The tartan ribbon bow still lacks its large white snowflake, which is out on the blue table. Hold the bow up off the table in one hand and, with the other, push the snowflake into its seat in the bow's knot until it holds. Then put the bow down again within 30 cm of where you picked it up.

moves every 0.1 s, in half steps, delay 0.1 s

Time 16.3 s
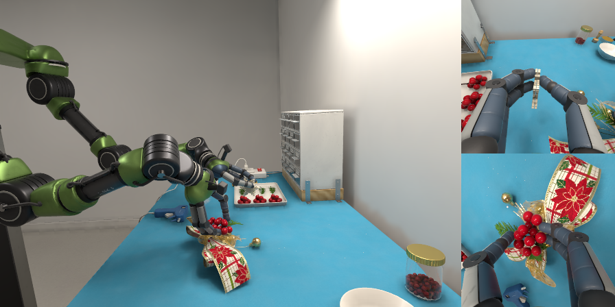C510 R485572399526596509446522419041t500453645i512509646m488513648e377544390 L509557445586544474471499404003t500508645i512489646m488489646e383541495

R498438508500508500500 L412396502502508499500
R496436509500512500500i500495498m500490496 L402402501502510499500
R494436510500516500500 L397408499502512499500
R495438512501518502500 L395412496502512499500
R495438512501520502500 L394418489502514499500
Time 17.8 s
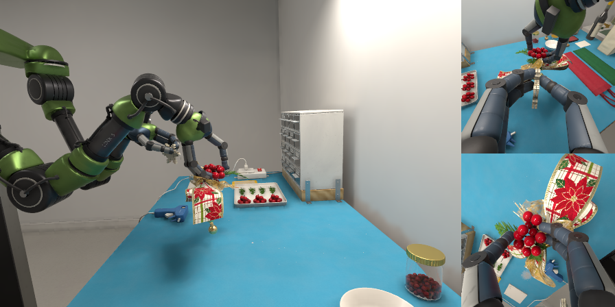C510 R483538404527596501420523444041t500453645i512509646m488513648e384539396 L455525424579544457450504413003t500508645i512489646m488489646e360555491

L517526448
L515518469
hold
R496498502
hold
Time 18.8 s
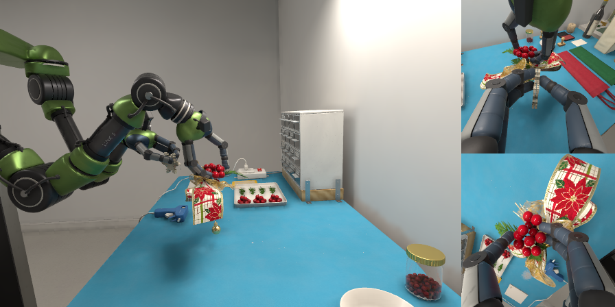C510 R483538404527596501420523445041t500453645i512509646m488513648e384539396 L457530414577544455448504415003t500508645i512489646m488489646e360554487

hold
hold
hold
hold
hold
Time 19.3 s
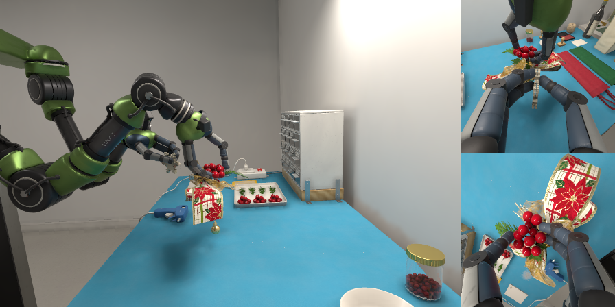C510 R483538404527596501420523445041t500453645i512509646m488513648e384539396 L457530414577544455448504415003t500508645i512489646m488489646e360554487

hold
hold
hold
L513502500
L526504497498502501500
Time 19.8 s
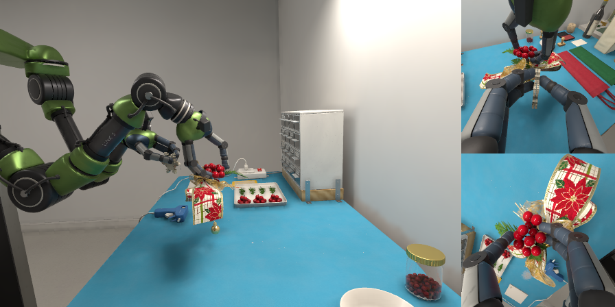C510 R483538404527596501420523445041t500453645i512509646m488513648e384539396 L457530414577544455448504415003t500508645i512489646m488489646e360554487

L539508497496504502500
L542508498
L538508500498504501500
L533508502499502503500
L527506504
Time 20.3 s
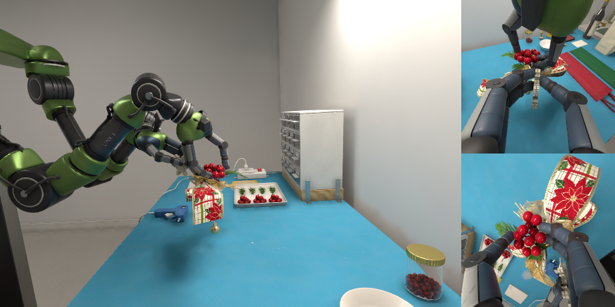C510 R483538404527596501420523445041t500453645i512509646m488513648e384539396 L464532413576544453446502416003t500508645i512489646m488489646e365552487

L523506505t500490495i500507497m500507497
L523506508
L520504507
L515502506
hold
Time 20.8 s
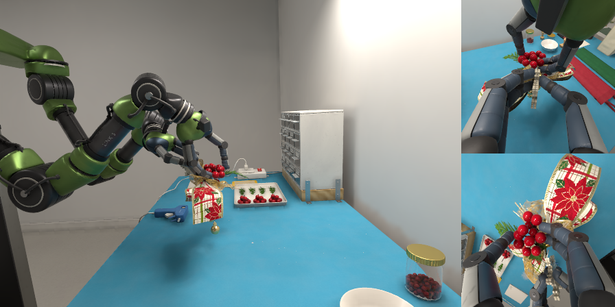C510 R483538404527596501420523445041t500453645i512509646m488513648e384539396 L470533414575545452446501416003t500508645i512488646m488488646e368550487

L501500502
hold
hold
hold
hold
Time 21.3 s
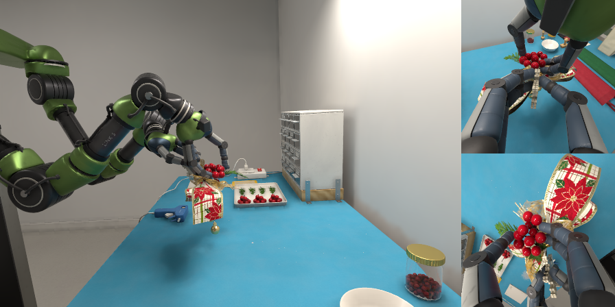C510 R483538404527596501420523445041t500453645i512509646m488513648e384539396 L470534414575545452446501416003t500508645i512488646m488488646e369550487

hold
hold
L498500501499500498500
L499502503497498499500
hold
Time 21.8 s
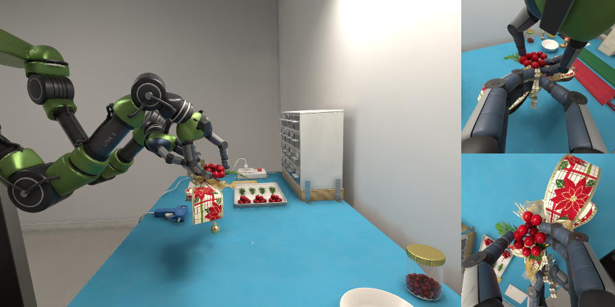C510 R483538404527596501420523445041t500453645i512509646m488513648e384539396 L470534414575545452446501416003t500508645i512488646m488488646e369550487

L499504503
L496504502
L496504502
hold
L498500501
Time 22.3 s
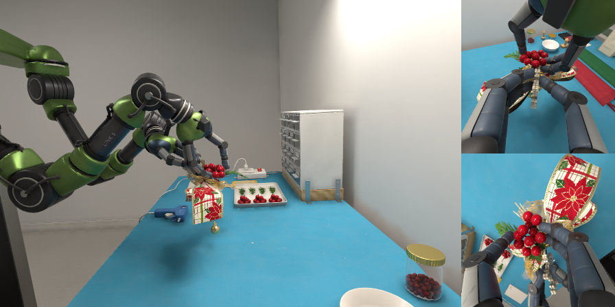C510 R483538404527596501420523445041t500453645i512509646m488513648e384539396 L470535414576544452447501415003t500508645i512488646m488488646e368550487

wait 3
L498500501
L498502501
L498506501
L498506501
L496508502
L496506502
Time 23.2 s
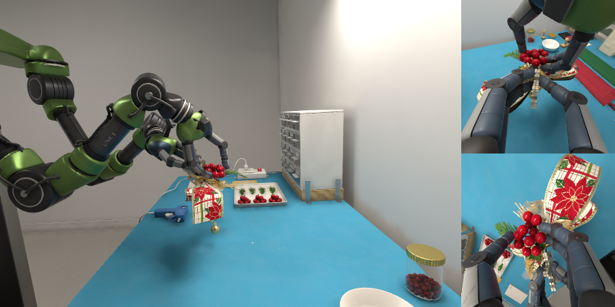C510 R483538404527596501420523445041t500453645i512509646m488513648e384539396 L471536414576544452447501416003t500508645i512488646m488488646e367550487

hold
hold
L498500501
hold
hold
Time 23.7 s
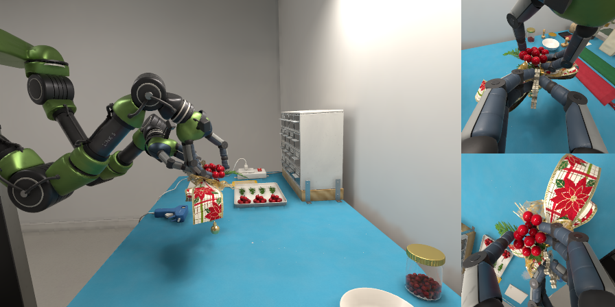C510 R483538404527596501420523445041t500453645i512509646m488513648e384539396 L470537414576544452447501415003t500508645i512488646m488488646e367551488

hold
hold
hold
hold
L498500501
hold
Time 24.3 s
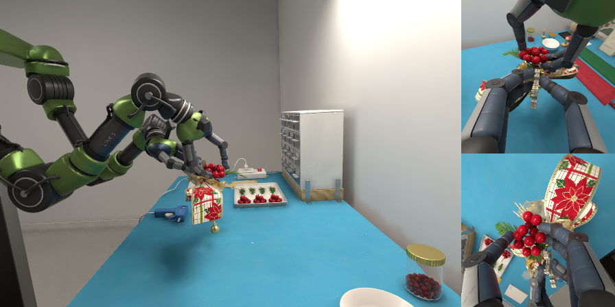C510 R483538404527596501420523445041t500453645i512509646m488513648e384539396 L471537414576544452447501415003t500508645i512488646m488488646e367551488

hold
hold
L498496501
L498494501
hold
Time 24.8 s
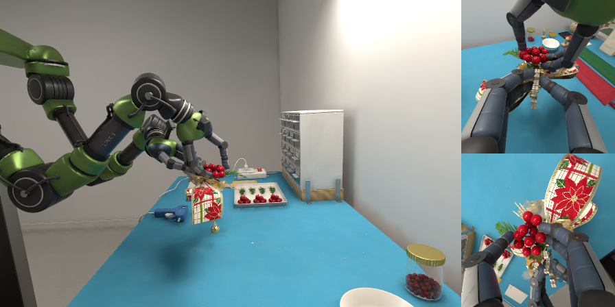C510 R483538404527596501420523445041t500453645i512509646m488513648e384539396 L471537414576544452447501415003t500508645i512488646m488488646e367551488

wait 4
Lt500491496i500507498m500507498
Lt500499498i500501499m500501499
Lt500513501i500490501m500490501
L496500502t500523501i500482501m500482501
Lt500523501i500481501m500481501
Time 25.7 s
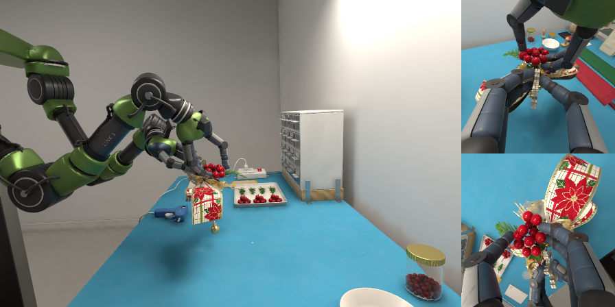C510 R483538404527596501420523445041t500453645i512509646m488513648e384539396 L471537414576544452447501415004t500509644i512487646m488488646e367551487

Lt500515500i500488500m500488500
L498498501t500506500
hold
hold
hold
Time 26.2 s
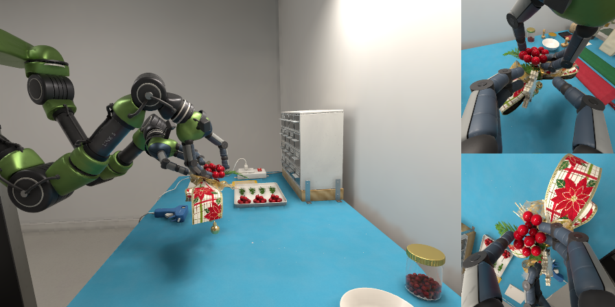C510 R483538404527596501420523445041t500453645i512509646m488513648e384539396 L471537414576544452447501415046t500532646i512470647m488469647e367551488

hold
hold
L496498502
L491498505
L483498511
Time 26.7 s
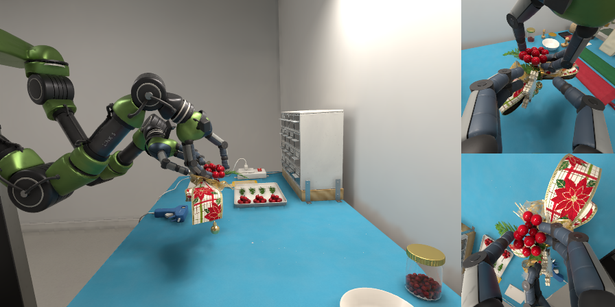C510 R483538404527596501420523445041t500453645i512509646m488513648e384539396 L471537414576544452447501415046t500532646i512469647m488469647e367551487

L476498518
L469498522
L463500525
L463498525
L474500519
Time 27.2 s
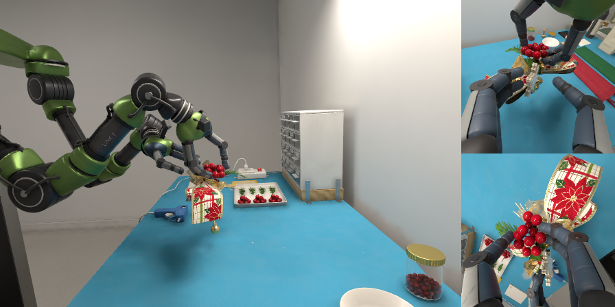C510 R483538404527596501420523445041t500453645i512509646m488513648e384539396 L466537417576544452447501415046t500532646i512469647m488469647e364553489

L485498510
hold
hold
hold
L498498492491490500500
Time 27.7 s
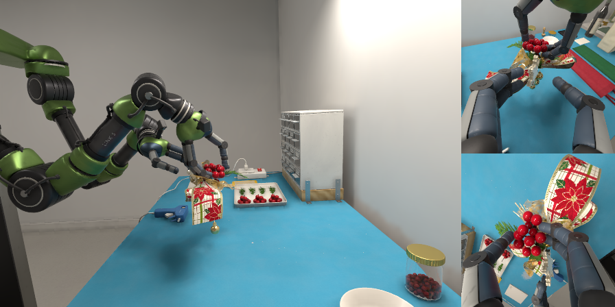C510 R483538404527596501420523445041t500453645i512509646m488513648e384539396 L463537419576544452447501415046t500532646i512469647m488469647e361555491

L498498483481482503500
L497500477475474504500
L497498477473474505500
L497500481477480503500
L496500489480484502500
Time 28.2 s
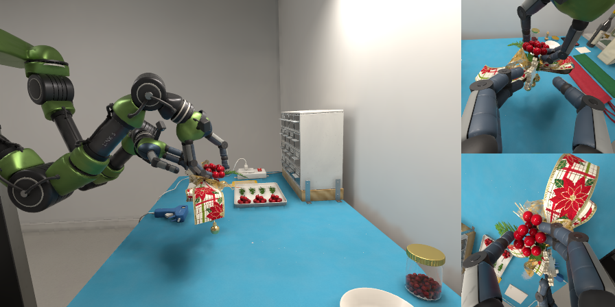C510 R483538404527596501420523445041t500453645i512509646m488513648e384539396 L463537416580541457457490410046t500532646i512469647m488469647e358556490

L488500500478482501500
L481500511473476501500
L474500514467472502500
L472500515464472501500
L474502512462472502500
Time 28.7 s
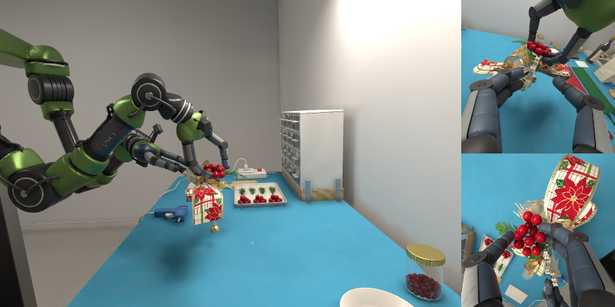C510 R483538404527596501420523445041t500453645i512509646m488513648e384539396 L461537416585536462470474408046t500532646i512469647m488469647e351559492

R499496503498500501500 L479506511462474502500
R500496504 L483506511462474502500
R502494508500500500500 L488508511462476502500
R503492510 L491508512462476502500
R506488511 L493508513463478499500
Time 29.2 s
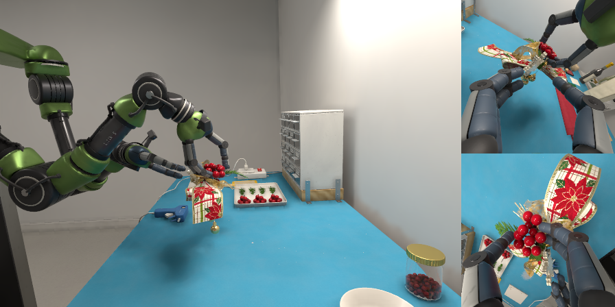C510 R483538405527596500420522444041t500453645i512509646m488513648e384538396 L458538418591529470488450414046t500532646i512469647m488469647e342562495

R507486512 L499506514462478498500
R508486514502500499500 L501504515462478498500
R509484516 L505500513461480496500
R510484518502502499500 L507496512462480493500
R510484518502502499500 L510494510461482491500
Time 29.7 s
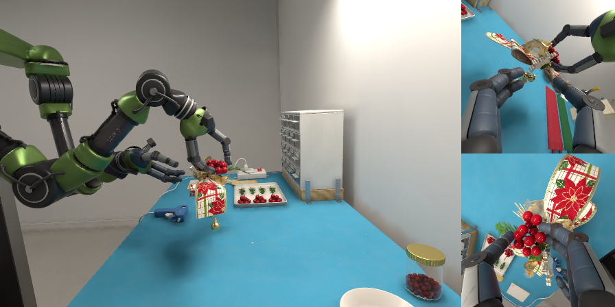C510 R485536407527596501420523445041t500453645i512509646m488513648e386537397 L458540421595522477500429429046t500532646i512469647m488469647e338563496

R509484520 L512492509461482491500
R509482520501500497500 L515490506463484491500
R511482519501500497500 L516490505462486489500
R510482518 L516492505463486486500
R510484518504500498500 L516490505465488485500
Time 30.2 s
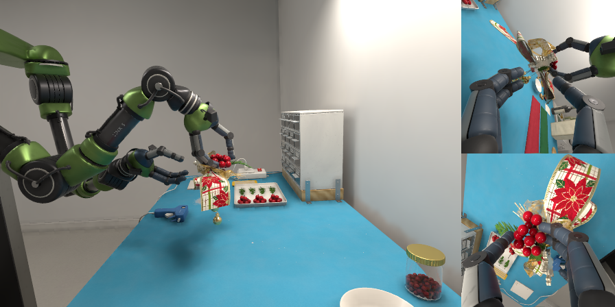C510 R488533411528596502420524445041t500453645i512509646m488513648e388535399 L461538423598512484503413451046t500532646i512469647m488469647e340562494

R509484516 L518490504464488483500
R509484516 L521490505465488482500
R509484516 L523490504465490482500
R506486515502502499500 L524492503467490481500
R505488513 L525492500469492480500
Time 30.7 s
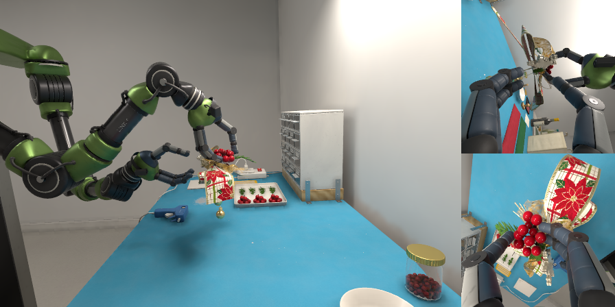C510 R490530413528596503420525446041t500453645i512509646m488513648e390532400 L466536424600498491496404474046t500532646i512469647m488469647e345560489

R504490511 L526494497471492480500
L527496495472494479500
R501494506 L526496493475494479500
L519498494482496484500
hold
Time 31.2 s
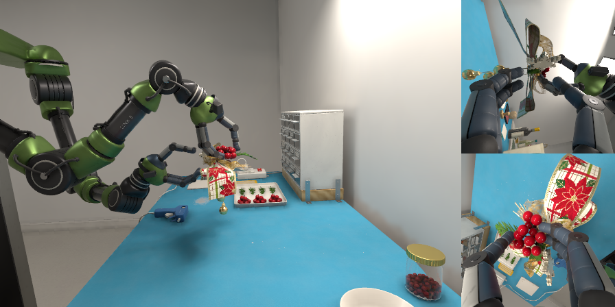C510 R491529415529596503419526447041t500453645i512509646m488513648e391531401 L471535423598483498483402493046t500532646i512469647m488469647e353555481

hold
hold
hold
hold
hold
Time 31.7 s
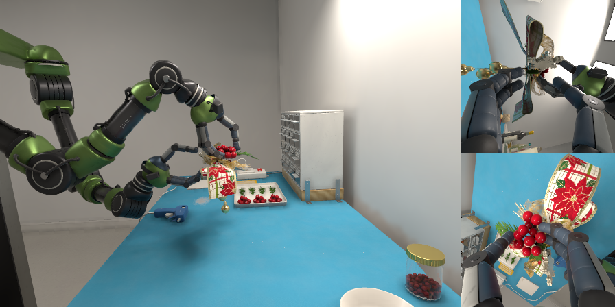C510 R491528416529596503420526447041t500453645i512509646m488513648e392531401 L473535423598479500479402497046t500532646i512469647m488469647e356553479

hold
hold
hold
hold
hold
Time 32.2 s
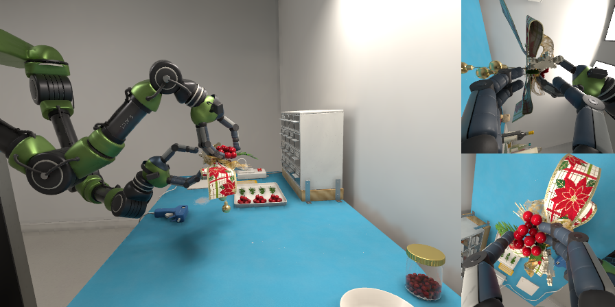C510 R491528416529596503419526447041t500453645i512509646m488513648e392531401 L473535423598479500479402497046t500532646i512469647m488469647e356553479

hold
hold
hold
hold
hold
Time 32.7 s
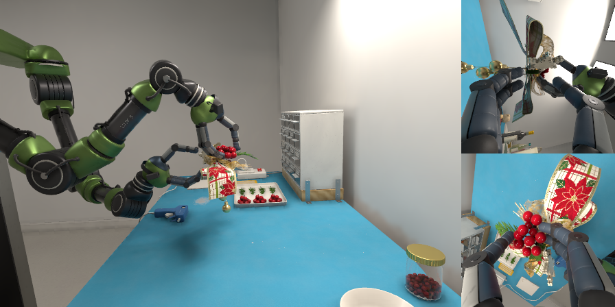C510 R491528416529596503419526447041t500453645i512509646m488513648e392531401 L473535423598479500479402497046t500532646i512469647m488469647e356553479

hold
hold
hold
hold
hold
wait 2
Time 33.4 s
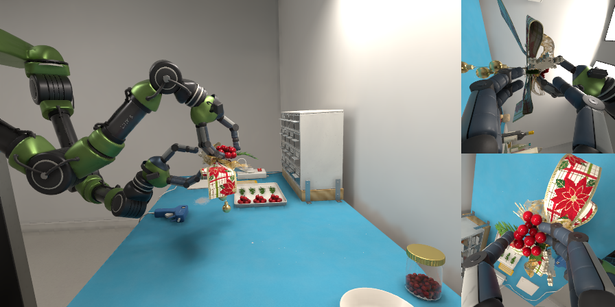C510 R491528416529596503419526447041t500453645i512509646m488513648e392531401 L473535423598479500479402497046t500532646i512469647m488469647e356553479

hold
hold
hold
hold
hold
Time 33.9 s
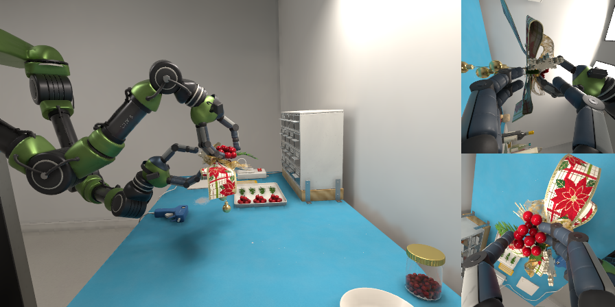C510 R491528416529596503419526447041t500453645i512509646m488513648e392531401 L473535423598479500479402497046t500532646i512469647m488469647e356553479

hold
hold
hold
hold
L511496499500502500500t500497500i500503500m500503500
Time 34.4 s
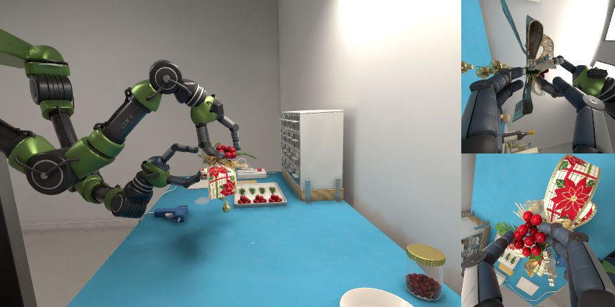C510 R491528416529596503419526447041t500453645i512509646m488513648e392531401 L473535423598479500479402497046t500532646i512469647m488469647e356553479

L523496497i500502500m500502500
L531496494t500493498i500505499m500505499
L534498495t500498500i500502500m500502500
L531496494i500501500m500501500
L529496495501502502500t500502501
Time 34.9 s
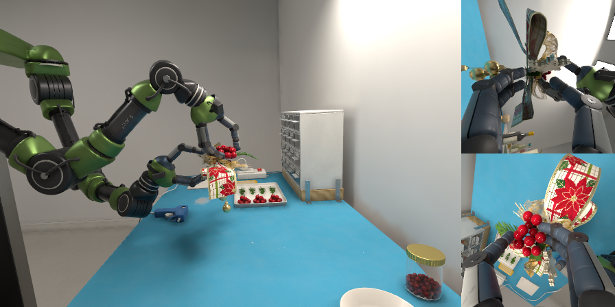C510 R491528416529596503419526447041t500453645i512509646m488513648e392531401 L477535421598479499479402497038t500527645i512473646m488473646e360551477

L525496496i500499500
L519498497
L512498498
hold
hold
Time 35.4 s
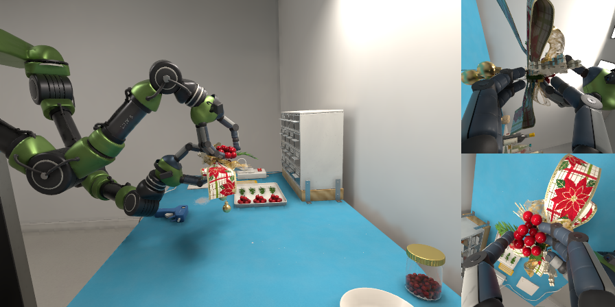C510 R491528416529596503419526447041t500453645i512509646m488513648e392531401 L482535420598480498480402497040t500529646i512472646m488472647e364548475

hold
hold
L501498502501498502500
L503498501504498503500
L505498502507498505500
L505498502507498505500
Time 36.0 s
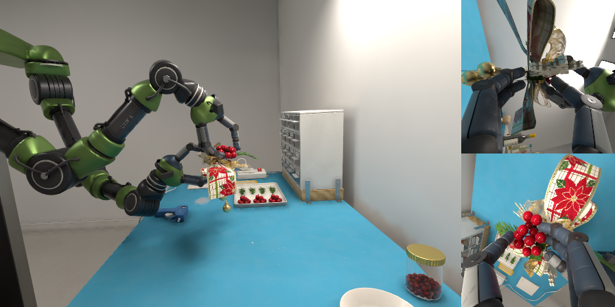C510 R491528416529596503419526447041t500453645i512509646m488513648e392531401 L483535420598480498480402496040t500529646i512472646m488472647e364548474

hold
hold
L499498503
hold
hold
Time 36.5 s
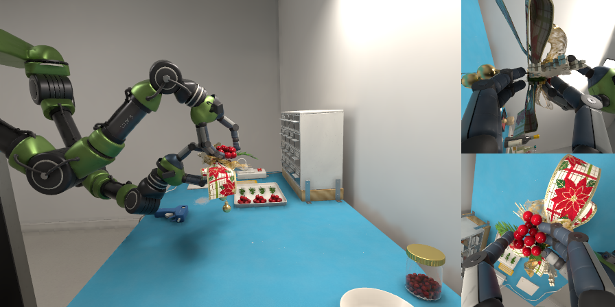C510 R491528416529596503419526447041t500453645i512509646m488513648e392531401 L484535420599483499483402493040t500529646i512472646m488472647e364548475

hold
hold
hold
hold
hold
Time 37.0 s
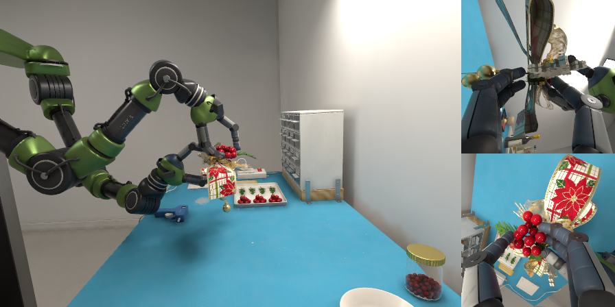C510 R491528416529596503419526447041t500453645i512509646m488513648e392531401 L484535420599483499483402493040t500529646i512472646m488472647e364548475

hold
L499496503t500497500i500502500m500502500
Lt500495500i500505500m500505500
Lt500495500
L499496503t500494500i500505500m500505500
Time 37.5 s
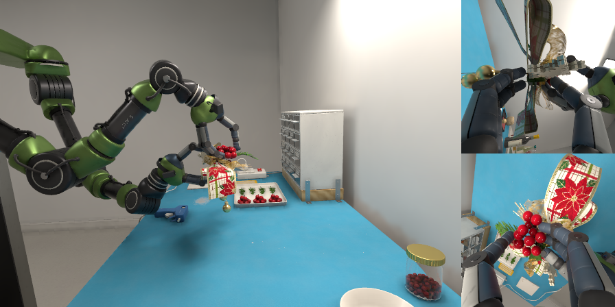C510 R491528416529596503419526447041t500453645i512509646m488513648e392531401 L484535420598483499483402493037t500528646i512473646m488474647e365548475

Rt500511499i500495498m500489496 Lt500494500i500505500m500505500
Rt500512499i500494498 Lt500494500i500505500m500505500
Rt500511499i500495498 Lt500498500i500501500m500501500
Rt500509500i500496499m500490497 Lt500495498i500504499m500504499
Lt500495498
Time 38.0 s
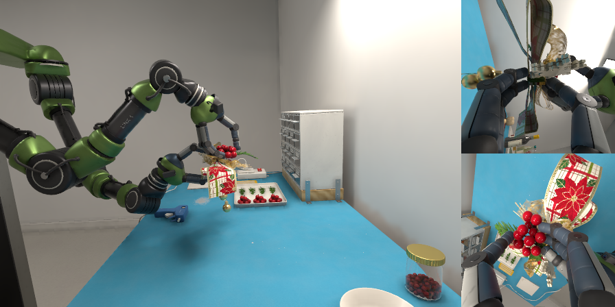C510 R491528416529596503419526447040t500453645i512508646m488512648e392531401 L484535420599483499483402493028t500522646i512477647m488478647e364548475

hold
Rt500510500
hold
hold
Lt500497499i500504499
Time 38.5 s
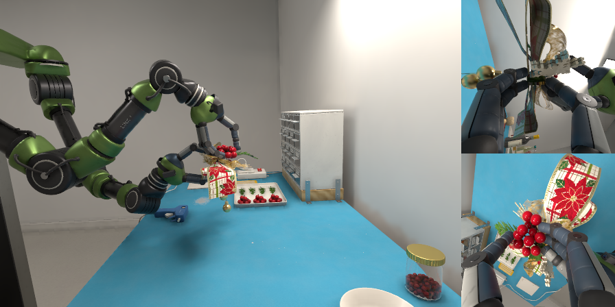C510 R491528416529596503419526447041t500452645i512508646m488512648e392531401 L484534420599483499483402493027t500521645i512477647m488478647e365548475

Lt500500499i500502499m500502499
Lt500503500i500500499m500499500
Lt500503501
Lt500503501m500499500
hold
